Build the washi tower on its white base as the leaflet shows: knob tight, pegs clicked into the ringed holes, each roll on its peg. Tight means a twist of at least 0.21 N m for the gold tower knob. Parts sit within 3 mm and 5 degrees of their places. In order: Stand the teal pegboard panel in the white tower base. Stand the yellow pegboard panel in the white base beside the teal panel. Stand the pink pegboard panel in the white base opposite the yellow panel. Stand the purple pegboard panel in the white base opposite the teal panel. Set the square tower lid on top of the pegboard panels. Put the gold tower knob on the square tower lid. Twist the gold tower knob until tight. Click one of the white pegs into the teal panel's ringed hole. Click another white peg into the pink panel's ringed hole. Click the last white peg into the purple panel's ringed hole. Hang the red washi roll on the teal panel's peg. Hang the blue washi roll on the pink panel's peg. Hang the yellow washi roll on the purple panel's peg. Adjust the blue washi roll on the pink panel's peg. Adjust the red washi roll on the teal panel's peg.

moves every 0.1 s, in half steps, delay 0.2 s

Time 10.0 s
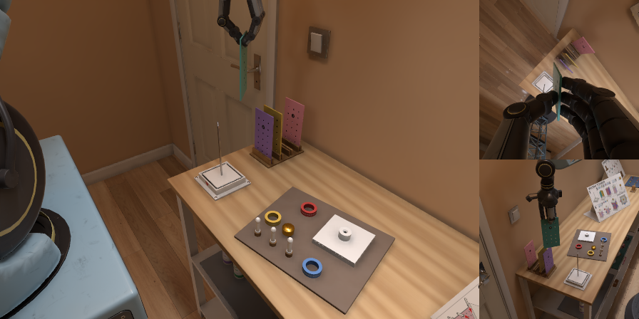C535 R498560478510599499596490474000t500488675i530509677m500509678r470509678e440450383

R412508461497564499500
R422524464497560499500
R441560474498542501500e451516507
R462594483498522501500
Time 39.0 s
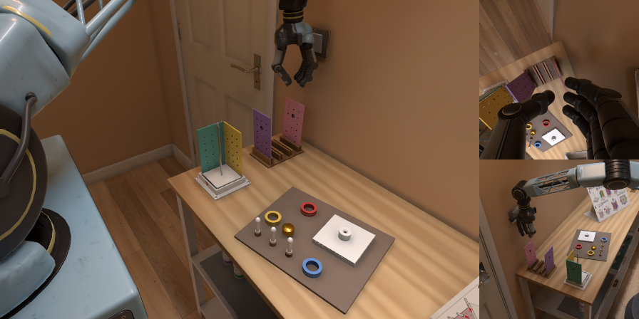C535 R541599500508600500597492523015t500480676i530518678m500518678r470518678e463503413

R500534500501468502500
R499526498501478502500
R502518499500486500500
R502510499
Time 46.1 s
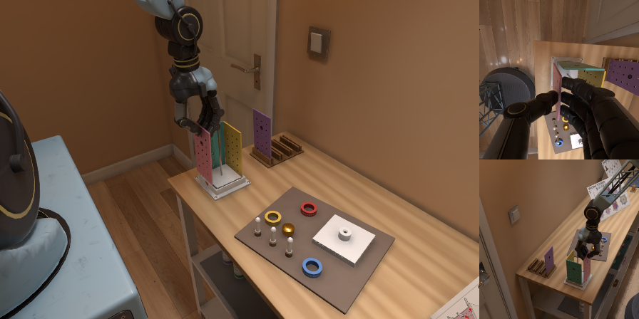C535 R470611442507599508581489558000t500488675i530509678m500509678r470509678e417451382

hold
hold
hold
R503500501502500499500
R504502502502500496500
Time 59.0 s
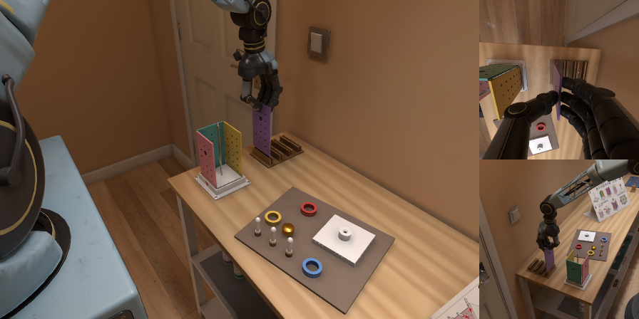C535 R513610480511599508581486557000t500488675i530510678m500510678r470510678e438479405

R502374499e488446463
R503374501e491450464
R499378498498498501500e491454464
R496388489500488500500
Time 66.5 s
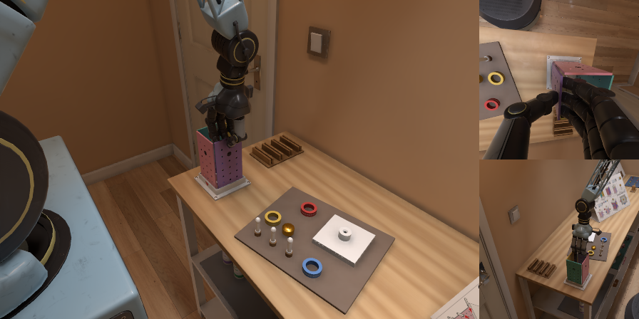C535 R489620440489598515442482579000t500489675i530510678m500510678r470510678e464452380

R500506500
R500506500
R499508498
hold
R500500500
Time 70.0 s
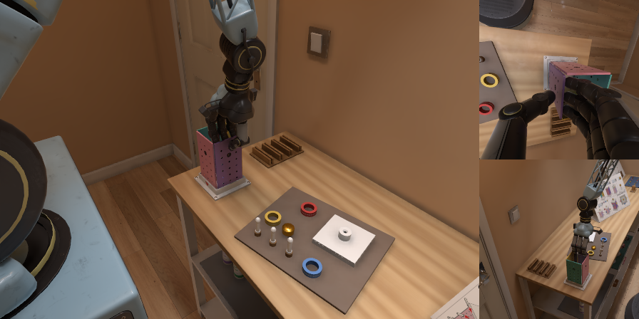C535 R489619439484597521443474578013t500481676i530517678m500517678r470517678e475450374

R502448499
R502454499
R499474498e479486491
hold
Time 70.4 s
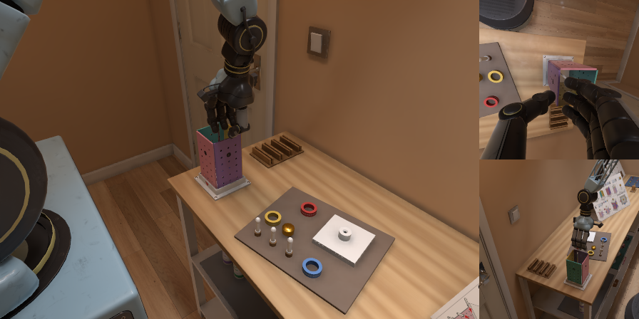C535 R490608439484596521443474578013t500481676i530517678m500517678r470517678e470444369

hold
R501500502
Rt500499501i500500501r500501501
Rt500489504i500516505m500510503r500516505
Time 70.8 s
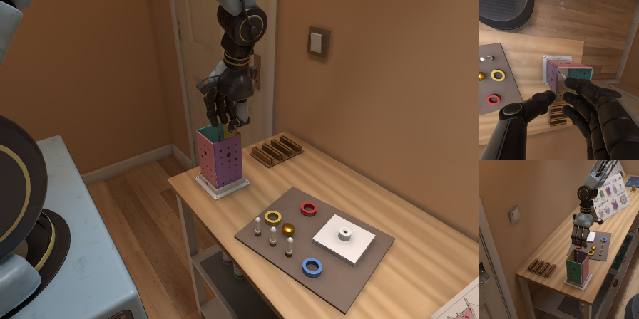C535 R489605439484597521443474578013t500481676i530517678m500517678r470517678e467442368

Rt500470508i500550506m500534507r500550506
Rt500442504i500581494m500558503r500581494
Rt500436497i500580483m500562497r500580483
Ri500555480m500545493r500555480
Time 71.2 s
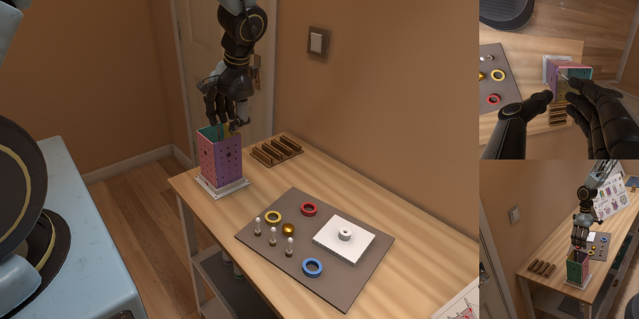C535 R489605439484597521443474578031t500472679i530533683m500527682r470533683e467442368

hold
Rt500487495i500516489r500516489
Ri500513490r500513490
R502500496500502500500t500498499m500499500
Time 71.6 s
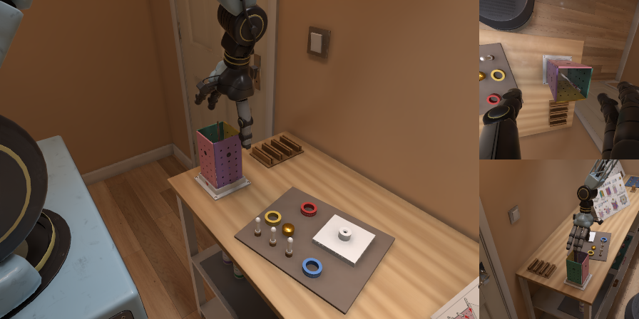C535 R489605439484597521443474578152t500413678i530612667m500588679r470612667e467442368

R519502485499510498500t500503499m500495499
R540506470496518498500t500508500m500492500
R560512456495528499500t500510500m500490500
R575520445495536499500t500511500m500490500
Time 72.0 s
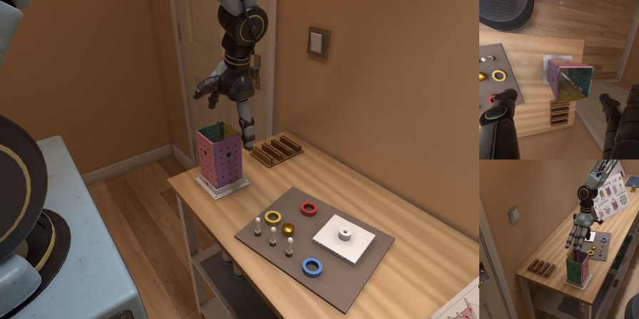C535 R491605438485597521445474580152t500409676i530624657m500588679r470624657e467442367

R584530438494542497500t500509500m500489500
R587536435491546496500t500507499m500490499e516518516
R589542435489550497500t500506499m500490499e515526526
R587546435489550497500t500506499m500490499e522532529
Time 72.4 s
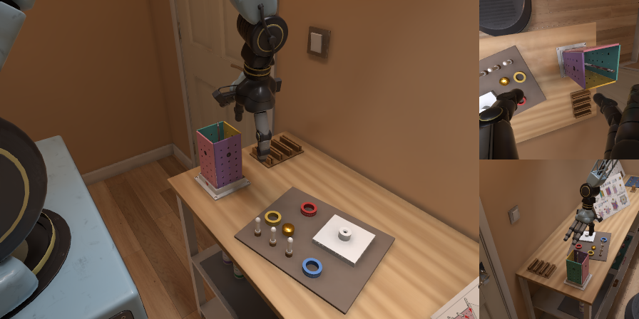C535 R506609427492598520467478592131t500421677i530625657m500575679r470625657e472443367

R589548434490550499500t500507500m500489500e528538532
R588550437490548499500t500508500m500488500
R587552438490548499500t500509500m500488500
R587554438489550502500t500509500m500488500
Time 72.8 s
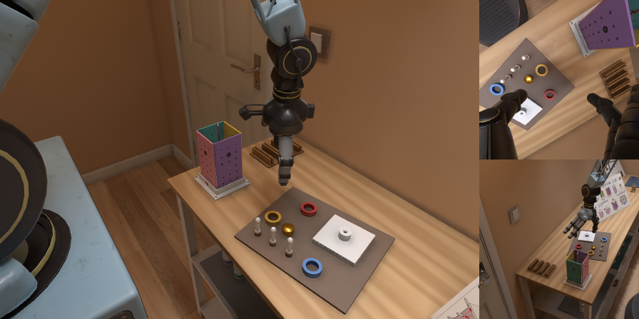C535 R525619413499599514502486599111t500428676i530625657m500563678r470625657e477449372

R587556438490550503500t500509500m500488500
R583558440490548503500t500509500m500488500e544568537
R575558445492542502500t500509500m500488500e542568533
R565554453494536501500t500509500m500489500
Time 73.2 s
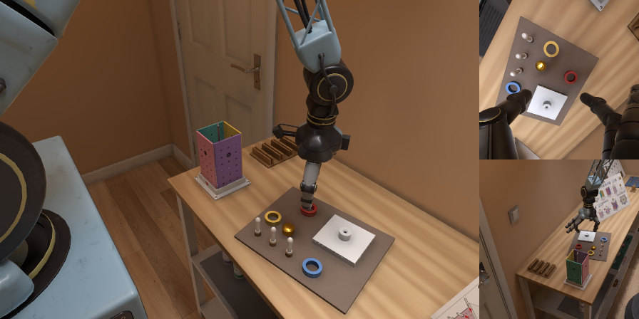C535 R544631400501600506538494592088t500437676i530625657m500549678r470625657e487461379

R554548462496528500500t500509500m500495500
R540540470497520502500t500510500m500496500
R526528481498512501500t500511500
R518518487499506498500t500512500
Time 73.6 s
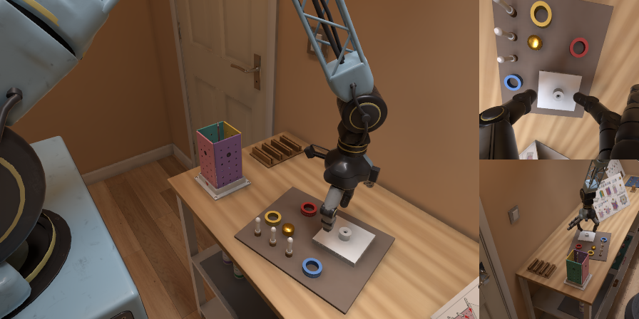C535 R558642389500600501562499578067t500447676i530625657m500537678r470625657e496475385

Rt500503500
Rt500505499i500498501m500489498r500499501
R500500500500500500500t500501500i500500499m500499500r500500499
Rt500505500i500500499
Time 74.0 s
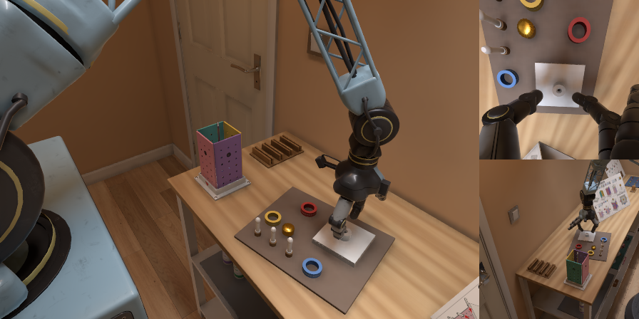C535 R562647386500600500567500574054t500458676i530625657m500535678r470625657e500479385

Rt500501500i500502499m500504501r500501499
Rt500507499i500499501m500491498r500498502
R499500498t500501500i500501500m500501500r500501500
R499512498t500501500m500500501
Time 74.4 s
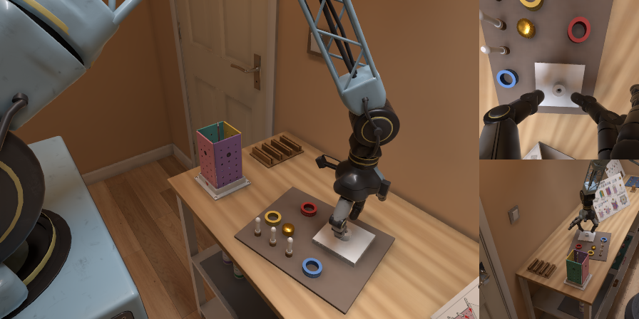C535 R562647386500600500567500574049t500460676i530624657m500533678r470624657e500480385

R501524497t500502500i500501499m500505501r500501499
R502528499
R500522500t500502500
R500518500502500499500i500503497m500501500
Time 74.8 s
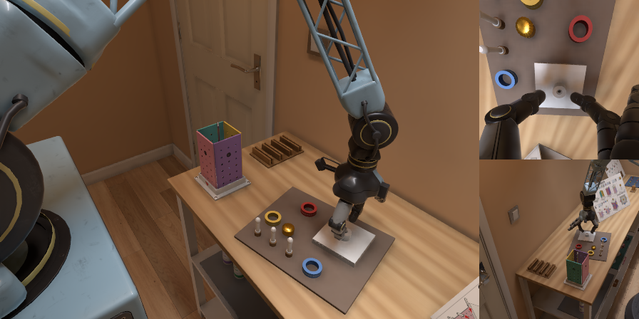C535 R562649386500600500567500574046t500462676i530626656m500532678r470625657e502481386

R500518500e506512503
R502516499e504514507
R498514501e505510504
Re504504500
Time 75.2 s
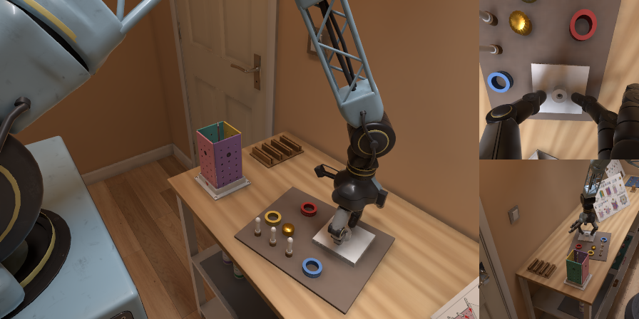C535 R562654386500600500567500574046t500464676i530622660m500533678r470624657e504484386

hold
Rt500502500i500502498m500497500
Rt500504500m500496500
hold
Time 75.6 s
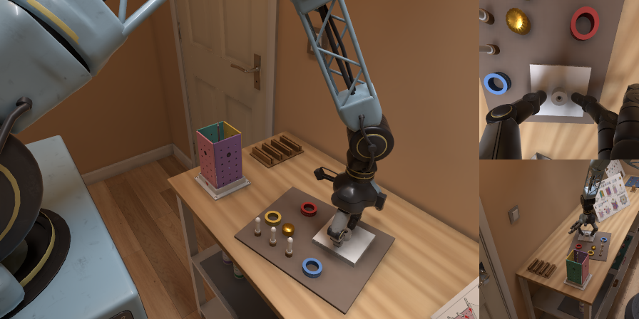C535 R562655386500600500567500574045t500465675i530623659m500533678r470624657e504486387

Rt500504500m500496500
Rt500504500m500496500
Rm500496500
Rt500504500m500496500
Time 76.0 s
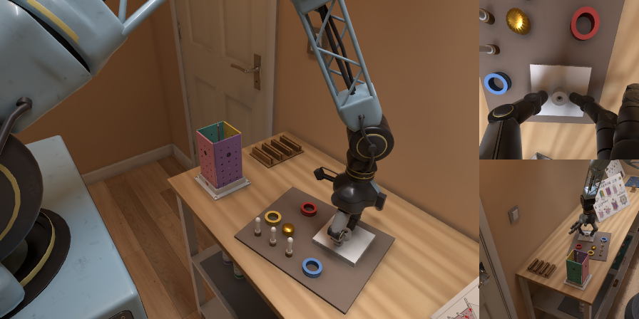C535 R562655386500600500567500574038t500467675i530621660m500529678r470624657e504486387

Rt500504500m500496500
Rm500496500
Rt500504500m500501500
Rt500504500m500501500
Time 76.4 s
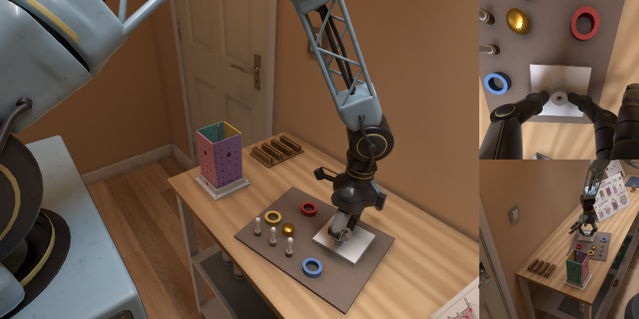C535 R562655386500600500567500574031t500471675i530621660m500525678r470624657e504486387

hold
Rt500504500
hold
Rt500502500m500495499
Rt500509497i500500499m500483495r500495504
Rt500517494i500496503m500472489r500493506
Rt500520492i500493505m500470487r500493506
Rt500521492i500494505m500470487r500492506
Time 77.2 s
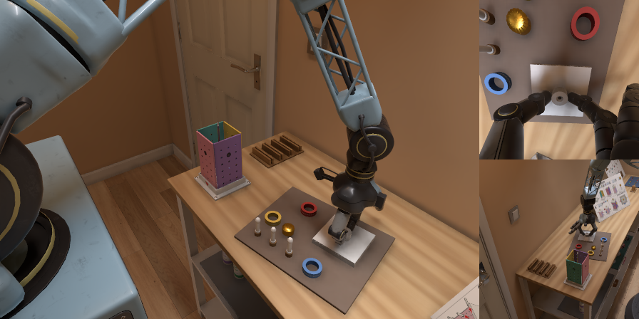C535 R562655386500600500567500574026t500475676i530621660m500524678r470624658e504486387

Ri500496503r500492506
Ri500498501r500492506
Ri500498501r500492505
Ri500498501r500492505
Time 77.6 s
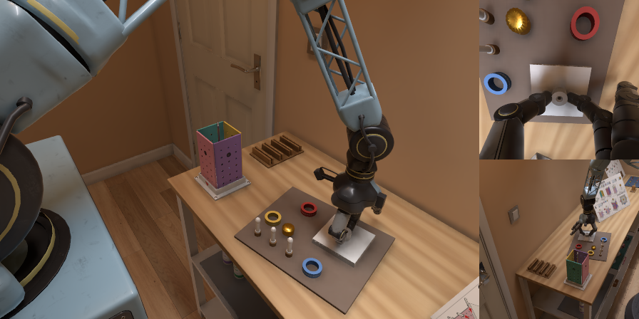C535 R562655386500600500567500574024t500476675i530611669m500523677r470614665e504486387

R500494500i500495503r500492505
R500482500i500495503r500492505
R500466500i500495503r500492504
R497452502
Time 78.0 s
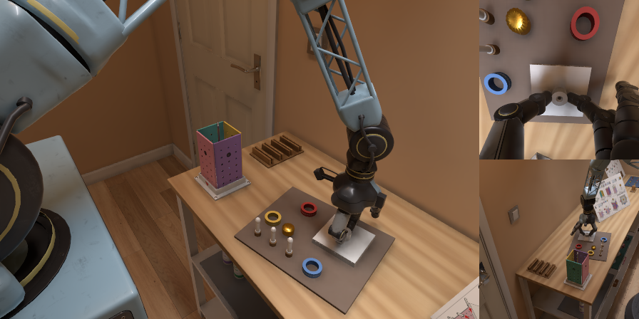C535 R562655386500600500567500574024t500476675i530608670m500523677r470605671e504485387

R484438512500502500500i500497501
R461424529500504500500r500497501
R439416547498506501500i500497501e406444517
R426416556498506501500i500496502e392446521
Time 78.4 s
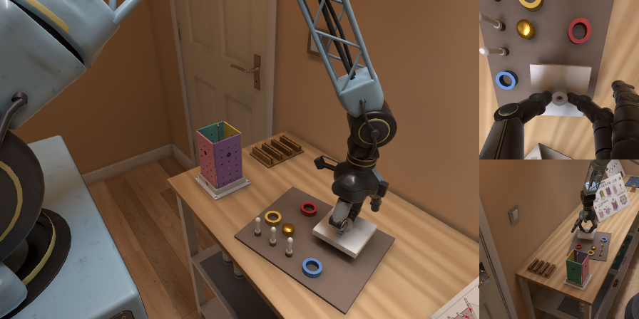C535 R561646387500600501567499574024t500476675i530602673m500523677r470597675e499478385

R422422561498506501500i500495502e391450515
R420424562498506501500e394452508
R419426563498506501500e394456504
R417428564498508501500e395460498
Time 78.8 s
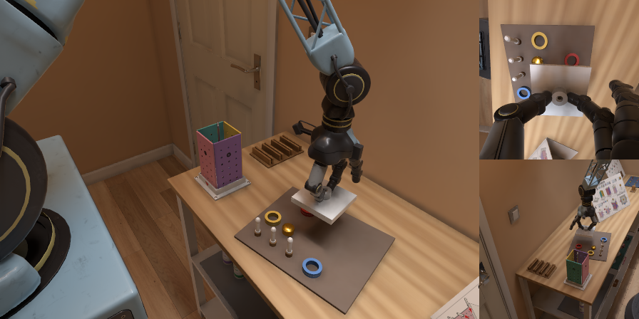C535 R547628398500600501570499571024t500476675i530598675m500523677r470595676e478465387

R415432565498508501500e398466495
R414432566499506503500e403468492
R414434566499506503500e408472489
R415438568500506500500e410476485
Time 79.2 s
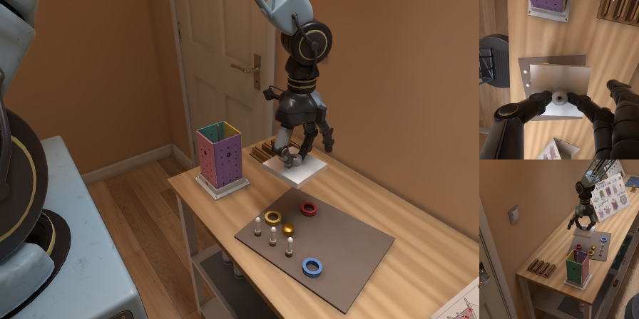C535 R529613411501600500574499567024t500476675i530595676m500523677r470595676e456456387

R413444569500506500500e415482485
R409446571498506501500e420486486
R406456573498508501500e425494490
R405468576500508500500e431502496
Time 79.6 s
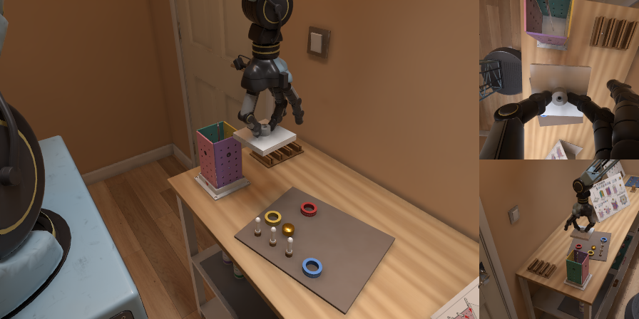C535 R511599426500600501577499563024t500476675i530595676m500523677r470595676e437451383

R411488570501506502500e440512505
R425512557
R450528541
R475530521
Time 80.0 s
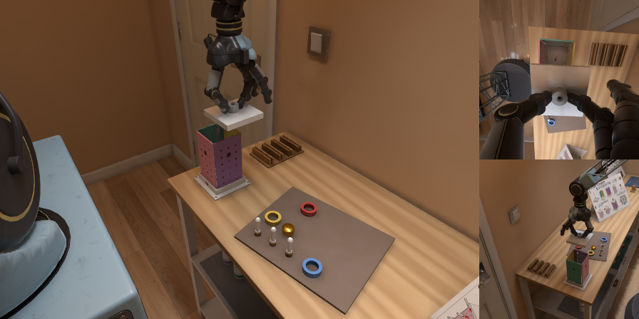C535 R491592441500600500581500559024t500476675i530595676m500523677r470595676e421451382

R493526504500502500500
R501518497
R502510499
hold
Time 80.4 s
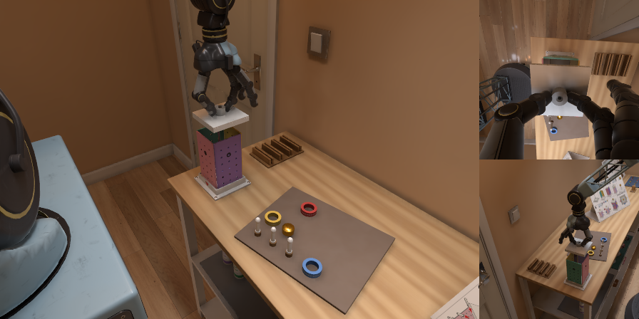C535 R484598447500600500581500558024t500476675i530595676m500523677r470595676e418455386

hold
hold
hold
hold
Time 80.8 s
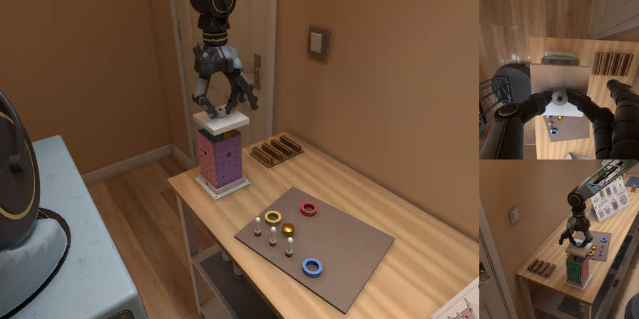C535 R484600447500600500581500558024t500476675i530595676m500523677r470595676e418456386

R493500508
R487500514
R486502515
R491504512
R496506509
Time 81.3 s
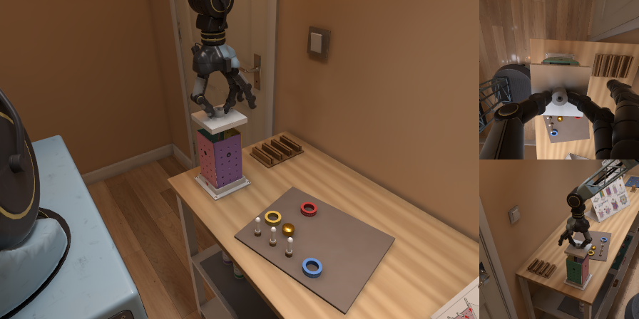C535 R482600449500600500581500558024t500476675i530595676m500523677r470595676e418456387

R499508505
R498504501
hold
hold
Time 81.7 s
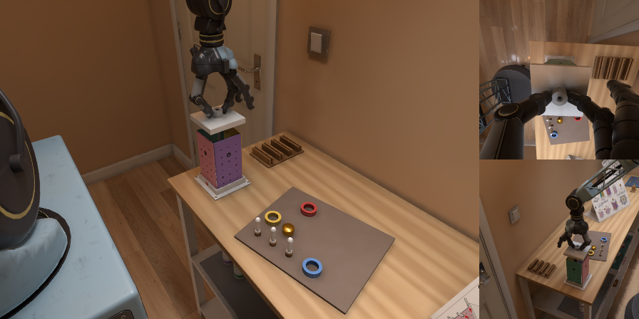C535 R481601450500600500581500558024t500476675i530595676m500523677r470595676e417458388

hold
R500500500
R500504500
R500508500
R500510500
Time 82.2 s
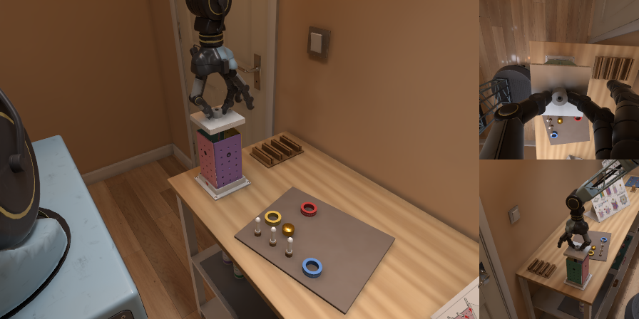C535 R481601450500600500581500558024t500476675i530595676m500523677r470595676e417458388

R502510499
R502510499502500499500
R502512499
R499512498
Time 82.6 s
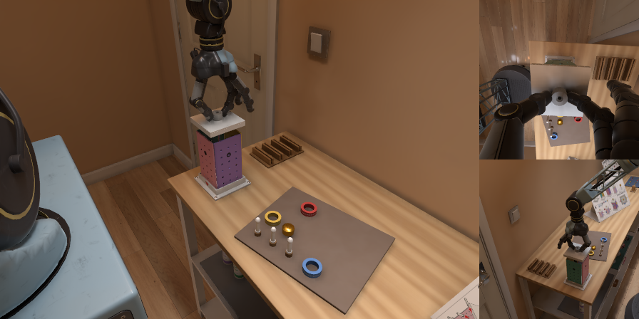C535 R481604450500600500581500558024t500476675i530595676m500523677r470595676e418459389

R499510498
R500510500
R500510500
R500510500
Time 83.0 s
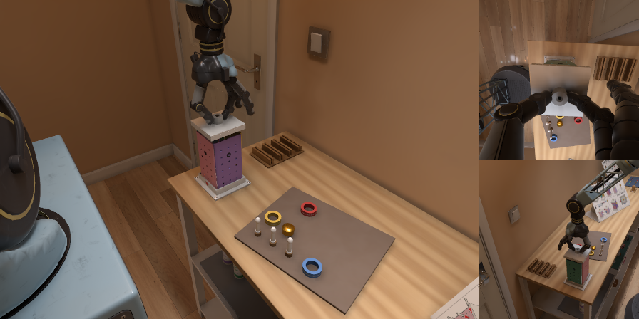C535 R481606450500600500581499558024t500476675i530595676m500523677r470595676e418460390

R500510500
R500510500
R500510500
R500508500
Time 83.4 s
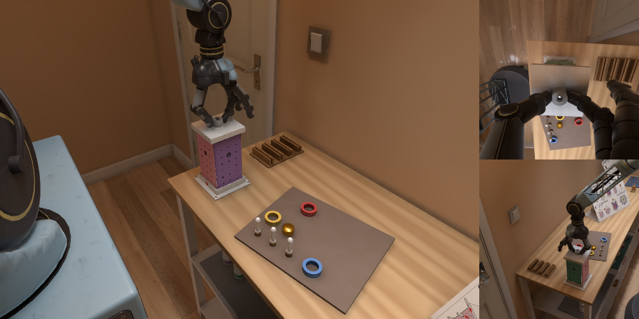C535 R481609450500600500581499558024t500476675i530595676m500523677r470595676e419461391

R500510500
R500510500
R500510500
R499510498
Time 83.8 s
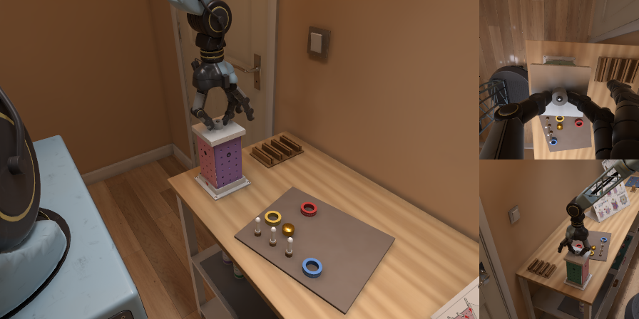C535 R481611450500600501581499558024t500476675i530595676m500523677r470595676e419462392

R499512498
R500512500
R500510500
R500500500
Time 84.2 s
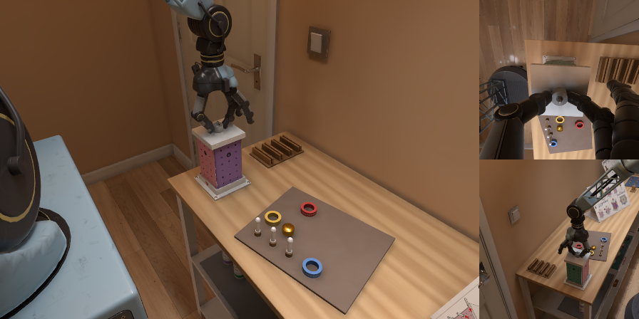C535 R481613450500600500581499558023t500476675i530595676m500523677r470595676e420463393

hold
hold
hold
hold
Rt500512496i500499500m500481493
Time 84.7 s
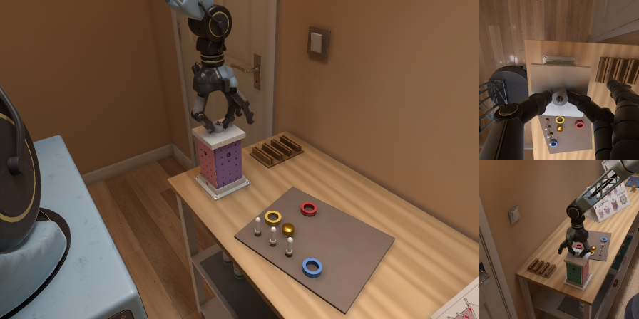C535 R481613450500600500581499558023t500476675i530595676m500523677r470595676e420463393

Rt500502499i500499500m500496499
Rt500499500i500501500m500501500
Ri500501500
Rt500499500
Rt500499500m500501500
Rt500496500m500503500
Rt500493500i500513493m500505500r500513493
Rt500492501i500519489m500506500r500517491
Rt500492501i500523486r500517490
Rt500494501i500516489m500504500r500516489
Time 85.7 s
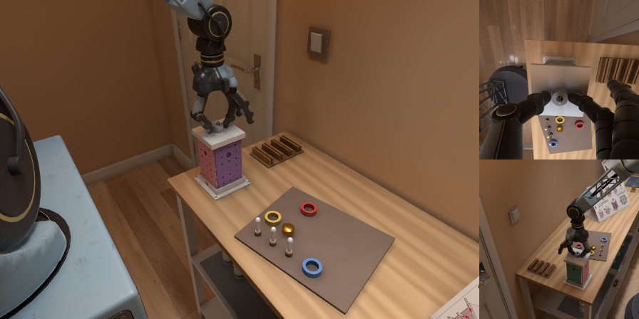C535 R481613450500600501581499558032t500472675i530597675m500527678r470597675e420463393

Rt500495501i500511491m500501500r500514490
Rm500499500r500511492
Ri500505496m500498500r500506495
Rt500498501i500503497r500502498
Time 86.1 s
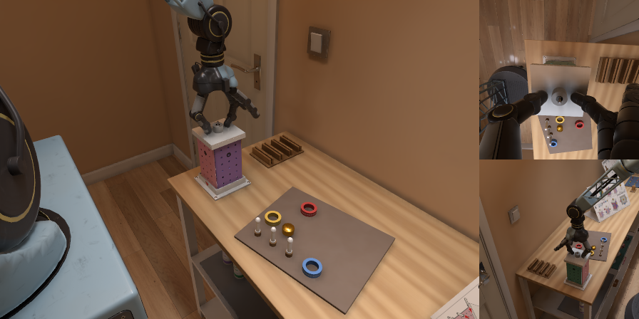C535 R481613450500600500581499558043t500466675i530620661m500532678r470618662e420463393

R499496498t500493501m500504501r500501499
R499486498t500492501i500505496r500504497
R502474499t500495500i500503497m500505500
R502462496t500500499i500503497r500502498
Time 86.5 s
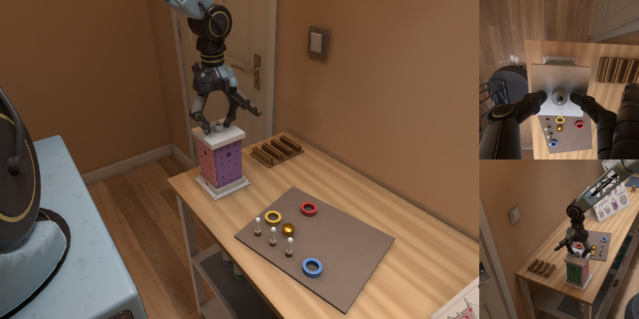C535 R481613450500600500581500558043t500464676i530619662m500531678r470622660e420463393

R509458488500492500500t500502499i500505496
R522462474500476500500i500503497
R537472456500460500500t500502500i500507494e535464473
R548486442498446501500t500501500e549464474
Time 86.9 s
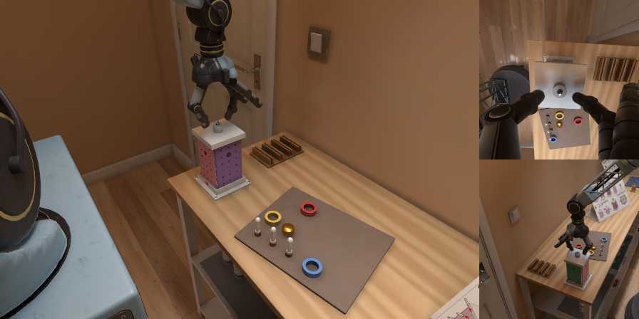C535 R481606449501600501580499560052t500461676i530618663m500536678r470625657e420458389

R552496438500440500500i500505496e561468474
R552504438500438500500i500503497e566472474
R550508439499438498500i500501499
R548512442499436498500
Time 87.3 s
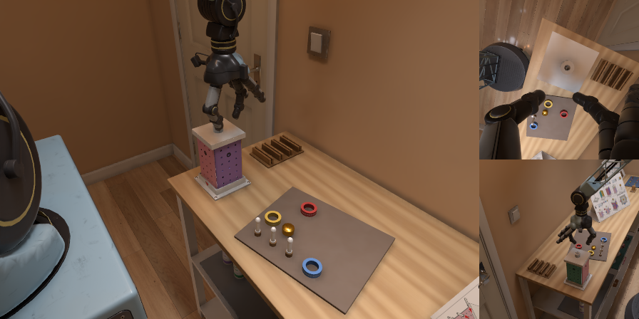C535 R490602439500600501553499585051t500462676i530624658m500536678r470625657e430451383

R548516442498436501500
R548520442498438501500
R548524442500438500500
R544528444499438498500
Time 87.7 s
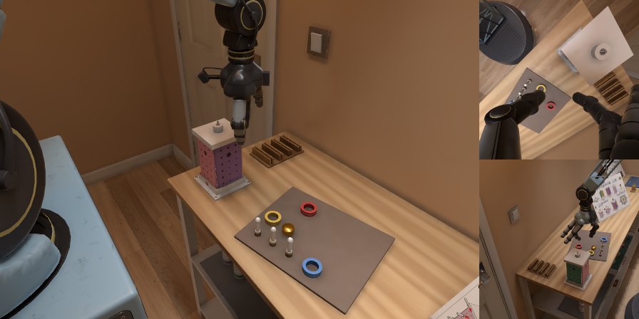C535 R501605426500600500508500600051t500462676i530625657m500536678r470625657e445446378

R545532446499438498500e568502486
R543536447500438500500e571506487
R541540451500438500500
R539544452500438500500
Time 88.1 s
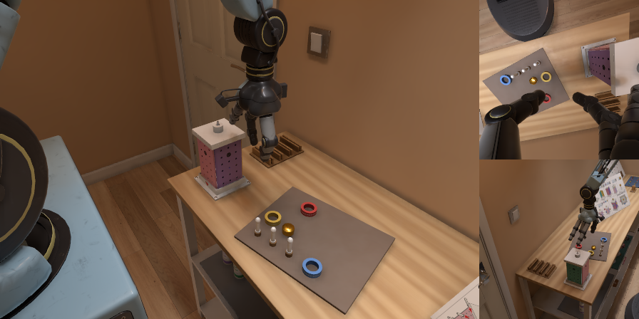C535 R510611414500600500463500593051t500462676i530625657m500536678r470625657e460445374

R536550454500438500500
R533554458502438499500
R532558463502438499500
R528562465500438500500
